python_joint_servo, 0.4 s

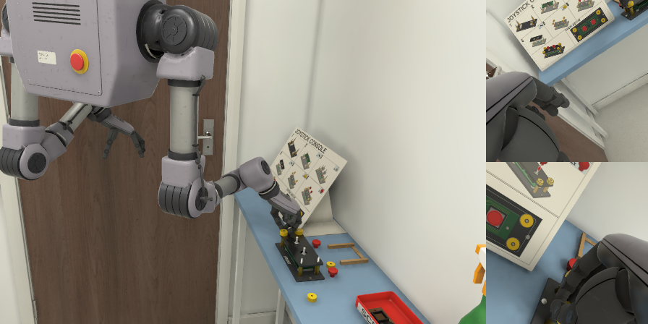R joints -11 2 93 -32 -65 69, 387 -369 865, 2 1 -100, 53 -85 0, 2, tips 21 42 121, 21 54 123, 5 63 126, -12 43 55, -28 40 51. L joints -17 -2 139 25 -94 -39, 320 189 1019, 0 0 -100, -70 72 0, 96, tips 15 12 123, 26 -105 124, 5 -106 125, -16 -106 122, -40 -102 103. Torso joints 615. Base. Camera -721 -684 1484, 87 37 -34, 41 -91 6
right.servo_j([-0.184, 0.042, 1.630, -0.550, -1.127, 1.200])
right.gripper.move(0.002)
right.move_thumb(0.021, 0.042, 0.121)
right.move_index(0.021, 0.054, 0.123)
right.move_middle(0.005, 0.063, 0.126)
right.move_ring(-0.012, 0.043, 0.055)
right.move_little(-0.028, 0.040, 0.051)
left.servo_j([-0.303, -0.028, 2.430, 0.431, -1.645, -0.674])
left.gripper.move(0.096)
left.move_thumb(0.015, 0.012, 0.123)
left.move_index(0.026, -0.105, 0.124)
left.move_middle(0.005, -0.106, 0.125)
left.move_ring(-0.016, -0.106, 0.122)
left.move_little(-0.040, -0.102, 0.103)
torso.move(0.615)
base.move(0.000, 0.000, 0.000)

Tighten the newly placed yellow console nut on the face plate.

right.servo_j([-0.186, 0.042, 1.632, -0.550, -1.127, 1.199])
right.gripper.move(0.006)
right.move_thumb(0.016, 0.034, 0.123)
right.move_index(0.022, 0.063, 0.125)
right.move_middle(0.005, 0.063, 0.124)
right.move_ring(-0.012, 0.040, 0.061)
right.move_little(-0.028, 0.039, 0.055)
left.servo_j([-0.304, -0.027, 2.431, 0.432, -1.644, -0.673])
